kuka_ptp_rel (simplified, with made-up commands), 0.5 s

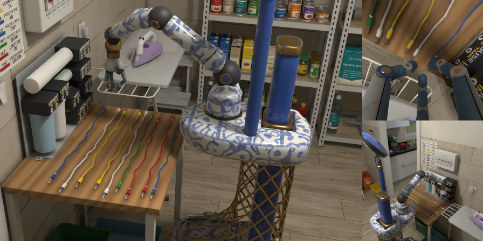R joints -1 49 -31 81 28 57 -39, 582 -170 143, 0 0 -100, 100 5 0, 24, tips 0 -20 147, 17 10 147, -17 10 146. Torso joints 582. Base. Camera -39 1747 1075, 14 -87 -48, -98 -18 4

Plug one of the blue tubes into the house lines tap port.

PTP_REL {A1 1.35, A2 9.72, A3 1.52, A4 -10.54, A5 2.49, A6 0.23, A7 7.48}
GRIP(23.8)
